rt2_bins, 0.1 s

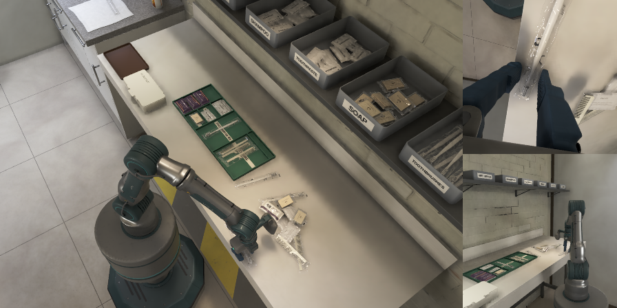R 307 -406 12, 11 0 -99, 99 1 11, 33. Base. Camera -61 -843 1422, 32 49 -81, 84 -55 0

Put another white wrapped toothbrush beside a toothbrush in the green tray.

0 128 128 130 128 130 128 159 128 128 128
